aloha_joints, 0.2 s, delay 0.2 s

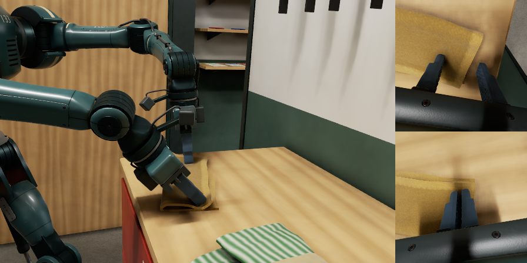R joints 81 14 -90 45 -79 42 -23, 710 -40 905, 46 50 -73, 73 -68 0, 4. L joints 94 25 -104 70 92 -75 -104, 591 154 902, 13 2 -99, -51 86 -5, 50. Torso joints 369. Camera 958 -566 1186, -42 87 -27, 90 44 4
[1.642, 0.433, -1.823, 1.220, 1.610, -1.308, -1.812, 0.45, 1.415, 0.238, -1.563, 0.785, -1.378, 0.736, -0.406, 0.04, 0.369]

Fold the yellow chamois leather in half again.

[1.631, 0.400, -1.821, 1.175, 1.611, -1.316, -1.823, 0.34, 1.407, 0.224, -1.560, 0.759, -1.372, 0.745, -0.423, 0.06, 0.368]
